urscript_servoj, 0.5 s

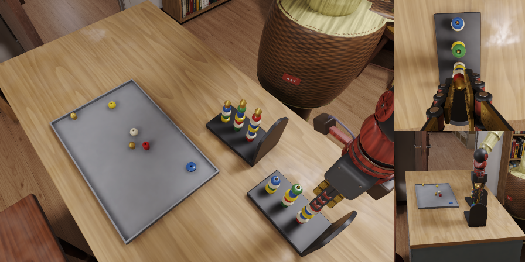R joints -18 24 30 78 0 48 -52, 639 198 160, 0 -1 -100, -94 34 0, 15. Torso joints 293. Base. Camera 920 93 668, -46 -31 -83, -55 84 0
servoj([-0.3155, 0.4250, 0.5168, 1.3571, -0.0078, 0.8422, -0.9029])
rq_move(227)
set_torso([0.293])
set_base([0.000, 0.000, 0.0000])

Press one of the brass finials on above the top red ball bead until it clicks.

servoj([-0.3159, 0.4246, 0.5161, 1.3573, -0.0087, 0.8454, -0.9020])
rq_move(190)
